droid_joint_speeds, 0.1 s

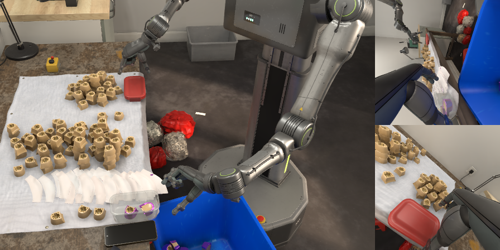R joints -37 49 133 4 -74 70, 259 -557 831, -5 -5 -100, 71 -70 0, 78, tips 18 -9 148, 18 121 149, 8 52 88, -11 48 78, -25 46 71. L joints 31 3 64 63 -79 -140, 700 38 809, 59 -47 -65, 60 80 -3, 105, tips 18 6 148, 28 -117 149, 8 -118 149, -12 -48 79, -26 -47 71. Torso joints 807. Camera 1425 634 1915, -61 -46 -65, -62 78 3

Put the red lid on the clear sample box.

[0.01, -0.11, -0.08, -0.05, 0.07, -0.09, 0.32, 0.000, 0.000, 0.000, 0.000, 0.000, 0.000, 0.000, 0.000, 0.000, 0.000, 0.000, 0.000, 0.000, 0.000, 0.000, 0.00, 0.00, 0.01, 0.00, 0.00, 0.00, 0.07, 0.000, 0.000, 0.000, 0.000, 0.000, 0.000, 0.000, 0.000, 0.000, 0.000, 0.000, 0.000, 0.000, 0.000, 0.000, -0.001]
